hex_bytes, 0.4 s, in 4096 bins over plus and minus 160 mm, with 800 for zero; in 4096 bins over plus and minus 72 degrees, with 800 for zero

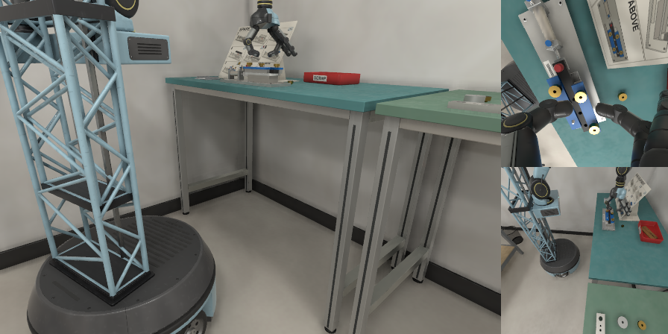R 55 -11 1300, 0 100 0, 96 0 29, 35, tips 0 -31 158, 30 125 157, 0 28 160, -30 125 157. Base. Camera 951, 0 35 94, 100 -1 0

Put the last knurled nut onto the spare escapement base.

718CAD8FF8027FBB71C48800800800800800800800800800800800800800800800
